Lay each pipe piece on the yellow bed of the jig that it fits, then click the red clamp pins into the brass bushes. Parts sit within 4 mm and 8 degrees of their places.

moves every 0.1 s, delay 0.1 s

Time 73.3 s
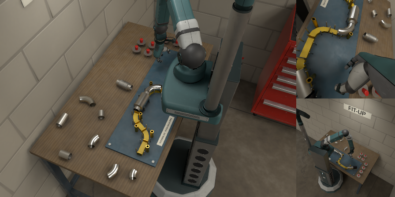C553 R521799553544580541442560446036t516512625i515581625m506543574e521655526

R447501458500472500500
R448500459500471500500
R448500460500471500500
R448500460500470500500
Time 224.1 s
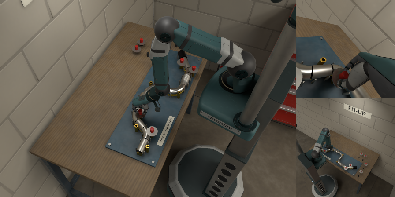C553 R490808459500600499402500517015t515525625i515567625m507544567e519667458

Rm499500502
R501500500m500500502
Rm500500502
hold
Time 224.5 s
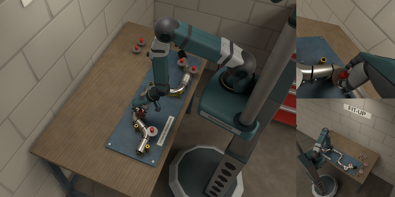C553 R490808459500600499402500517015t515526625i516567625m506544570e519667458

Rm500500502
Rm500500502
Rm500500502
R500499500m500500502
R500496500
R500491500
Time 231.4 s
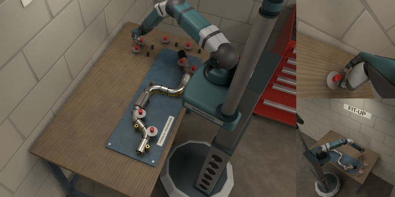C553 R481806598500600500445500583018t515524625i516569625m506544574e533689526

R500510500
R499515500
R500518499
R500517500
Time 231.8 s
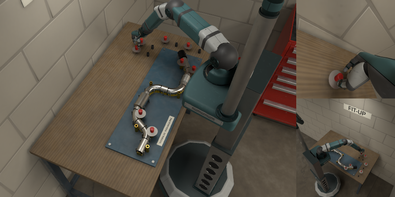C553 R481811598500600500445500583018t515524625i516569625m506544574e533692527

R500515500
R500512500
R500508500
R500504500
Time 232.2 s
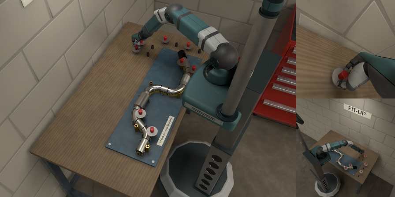C553 R481817598500600500445500583018t515524625i516569625m506544574e533699527

R500501500
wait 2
R500500500t500506500i499496500
hold
Rt500506500i500495500
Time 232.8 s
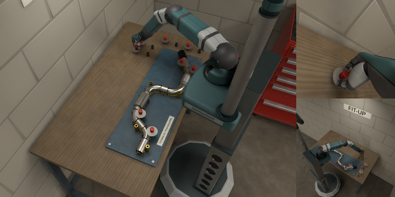C553 R481817598500600500445500583014t515526625i515568625m506544574e533699527

Rt500505500i500495500
Rt500505500i501495500
Rt500501500i500499500
Rt500506498i501494498m500500499
Rt501512496i502488496m500500497
Rt501516495i502484495
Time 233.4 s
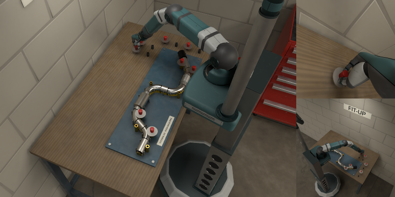C553 R481817598500600500445500583007t515531625i516563625m506544573e533699527

Rm500500497
R500498500t501516495m500500497
R500495500m500500497
R500486500m500500497
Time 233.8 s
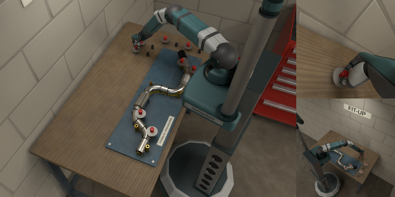C553 R481816598500600500445500583007t515532624i515562625m507544570e533698527

R500475500
R500464498m500500497
R500457495
R500456487500499500500
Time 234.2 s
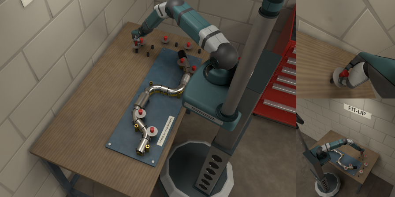C553 R481803597500600500445500583007t515532624i515563625m507544566e533686526

R501461476500497500500m500500497
R501472462500496500500
R501484450500495500500
R501493440499494499500m500501498
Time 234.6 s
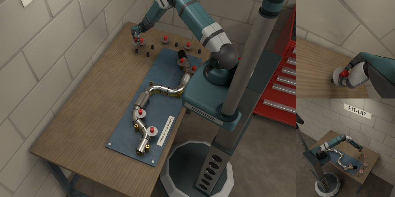C553 R481791583499600501441499580007t515532624i515563625m507544564e533668519

R502498435499493499500
R501500432499492500500
R501501431500491500500
R500501431499490500500
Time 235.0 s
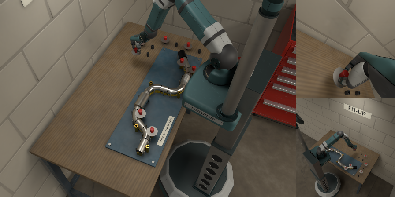C553 R482790556499600501432499573007t515532624i515563625m507545562e530658510

R500501431499490499500
R500500431499489500500
R500500432499488500500
R500500432499488500500
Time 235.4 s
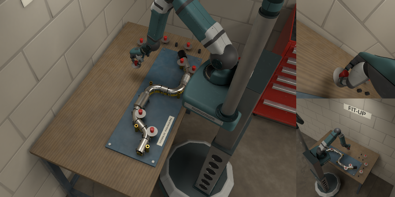C553 R483790532500600501423499564007t515532624i515563625m507545562e526654502

R500501431499487500500
R500501430499486500500
R500500431500484500500
R500500430500483500500
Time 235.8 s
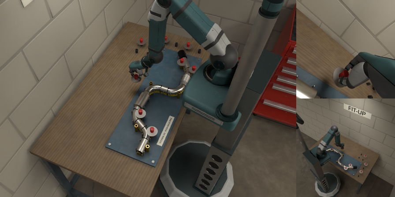C553 R484790501500600501411499545007t515532624i515563625m507545562e519650487

R500500430499483500500
R500501430499482500500
R500501429499481500500
R501501430499481500500
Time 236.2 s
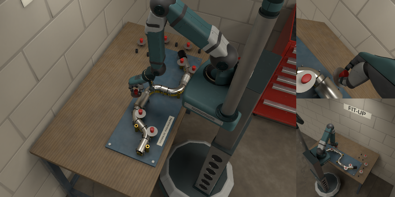C553 R485791477500600501403499525007t515532624i515563625m507545562e514650475

R501500432499481500500
R500500438499482500500
R500500445499484500500
R500500456499488500500
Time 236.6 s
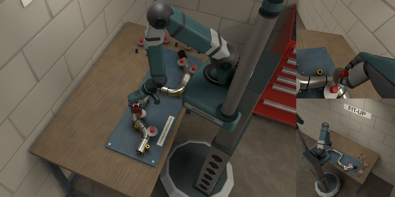C553 R485791449500600501400500496007t515532624i515563625m507545562e512650454

R500500467499491500500
R500500478499494500500
R500500488
R500500495
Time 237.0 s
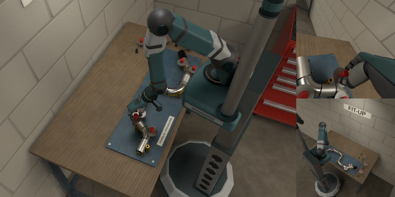C553 R485791440500600500401500487007t515532624i515563625m507545562e512650447

R500500498
hold
hold
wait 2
R500502500
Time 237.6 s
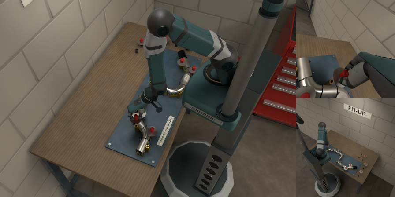C553 R485791439500600499401500487007t515532624i515563625m507545562e512650447

R500506500
R499512501
R499518501500501500500
R500521501
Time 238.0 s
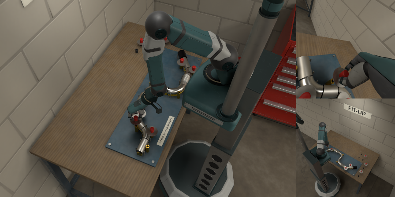C553 R485795439500600499401500488007t515532624i515563625m507545562e509655446

R500521500
R500518500
R500514500
R500509500
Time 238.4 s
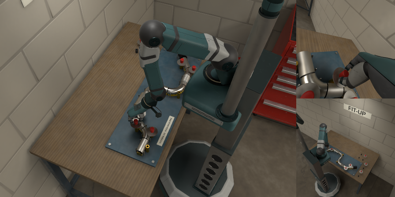C553 R485803439500600499401500488007t515532624i515563625m507545562e504663446

R500504500
R500502500
hold
hold
hold
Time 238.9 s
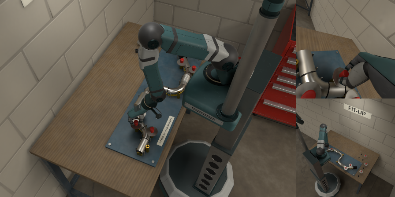C553 R485804439500600499401500488007t515532624i515562625m507545562e504664446

R500502500
R500504500
R500509500
R500512500
R500513500
R500515500
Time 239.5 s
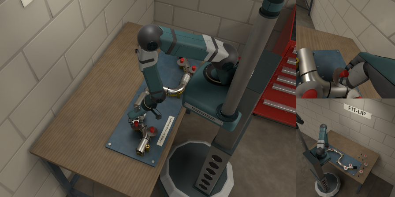C553 R485806439500600499401499488007t515532624i515562625m507545562e502667445

R499514501500500500500
R500512500
hold
hold
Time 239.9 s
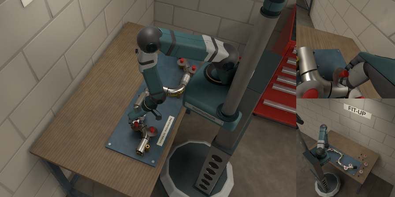C553 R485808439499600499401499488007t515532624i515562625m507545562e502668445

R500508500
R500505500
R500501500
R500498500
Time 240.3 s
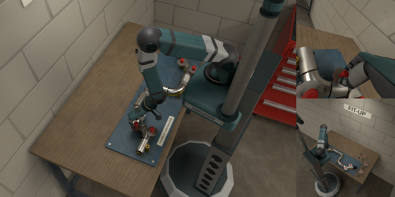C553 R485808439499600499401499488007t515532624i515562625m507545562e502668445

R500497500
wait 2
R500499500t501508498i501492498
Rt500499500i500499500
R500499500t500498500i500502500
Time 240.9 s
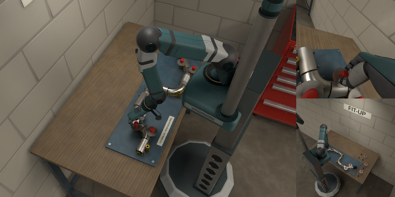C553 R485808439499600499401499488009t515530625i515563626m507545562e502668445

Rt500496500i500504500
Rt500496500i500504500
Ri500503500
Rm500499504
Rm500498507
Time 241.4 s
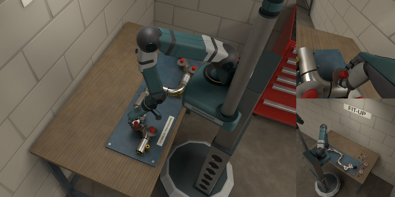C553 R485807439499600499401499488015t515526625i515567626m507545562e502668445

Rt501498500i500502500m500499508
R500497500m500498505
R500492500m500499504
R500482501t500499500m499500502
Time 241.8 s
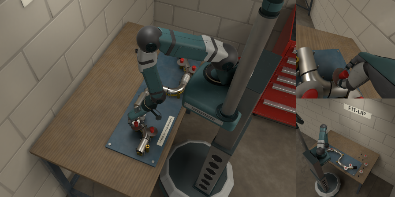C553 R485807439499600499401499488017t515524625i515569626m507543570e503666445

R500473503500501500500m499500502
R501472509500503500500m500501502
R501478517500505500500
R500487531500509500500
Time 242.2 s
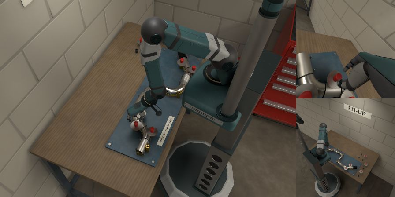C553 R485798441499600499401499490017t515524625i515570626m506542573e507658447

R500495544500513500500m500501501
R501499556500516500500
R502500564500518500500
R502500569500520500500
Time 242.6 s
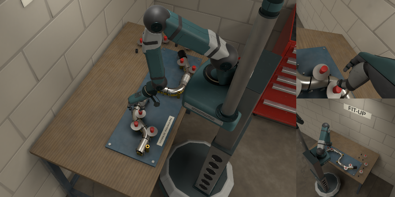C553 R485794457499600499400499507018t515524625i515570626m507544574e509654459

R502500570500520500500
R502500571501519500500
R502500571501518500500
R503500570501517500500
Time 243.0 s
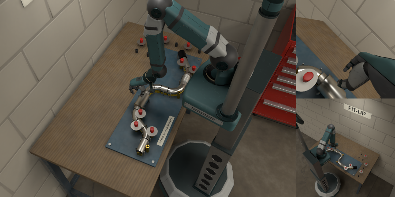C553 R486794484499600499406499534018t515524625i515570626m507544574e513654479

R503500571501517500500
R502500571501516500500
R502500571500515500500
R503500571500514499500
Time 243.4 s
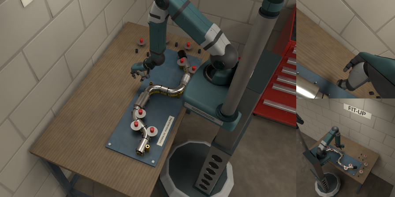C553 R486794515499600499418499557018t515524625i515570626m507544574e522655498

R503500571501513499500
R503500570501512500500
R503499570501511500500
R504499569501510500500
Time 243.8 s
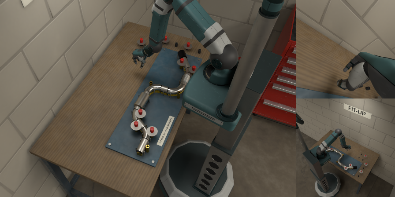C553 R487795543499600499430500571018t515524625i515570626m507544574e529658509

R503500569501509500500
R503500569501509500500
R503500568501508500500
R503499567501507500500
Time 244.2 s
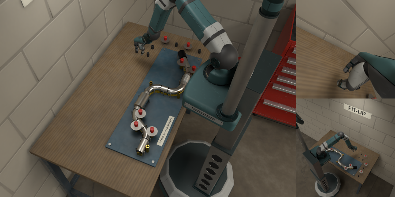C553 R488794571500600500440500580018t515524625i515570626m507544574e534666518

R503500566501507500500
R502500564500506500500
R502500560500506500500
R502502552501505500500
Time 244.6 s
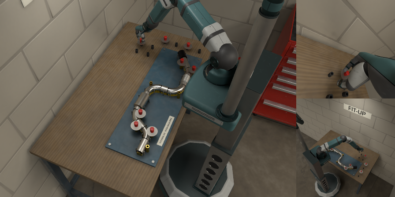C553 R488795595500600499447501585018t515524625i515570626m507544574e537675525

R502507542
R501514530501502500500
R501520520501502501500
R501522512
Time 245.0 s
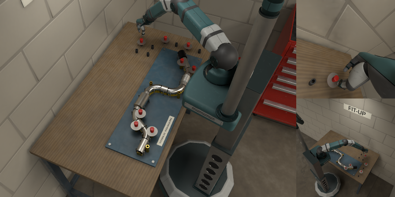C553 R489798614500600499452501588018t515524625i515570626m507544574e539693530

R500520506
R500514502
R500508500
hold
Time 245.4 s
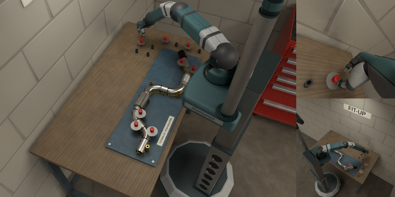C553 R489806616500600500453500588018t515524625i515570626m507544574e539700531

hold
hold
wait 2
R500502500
R500505500
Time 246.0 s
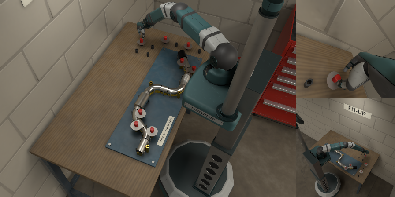C553 R489806616500600500453500588018t515524625i515570626m507544574e539700531

R500510500
R500515500
R500517500
R500517500500500500500
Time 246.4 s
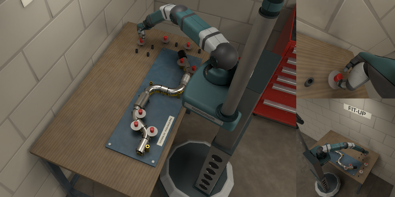C553 R489811616500600500453500588018t515524625i515570626m507544574e539706531

R500515500
R500513500
R500508500
R500504501
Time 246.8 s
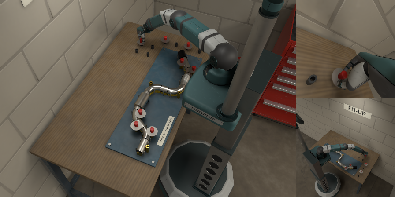C553 R489817616500600500453500588018t515524625i515570626m507544574e540712530

hold
R500500500
hold
hold
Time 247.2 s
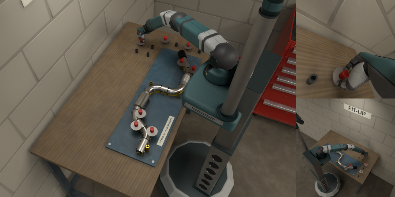C553 R489817616500600500453500588018t515524625i515570626m507544574e540712530

hold
Rt500506500i500494500
hold
Ri500494500
Rt500505500i500494500
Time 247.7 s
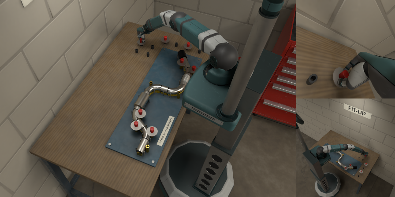C553 R489817616500600500453500588010t515529625i515564626m507544574e540712530

Rt500504500i501494500
Rt500502499i501496499
Rt500508497i501491496m500500498
Rt501514495i502486494m500500497
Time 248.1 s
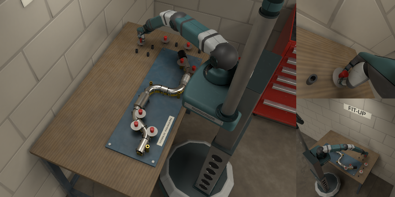C553 R489817616500600500453500588008t515530624i516562626m507544574e540712530

Rt501516495i502485495m500500497
R500496500m500500497
R500491500m500500497
R500479500m500500497
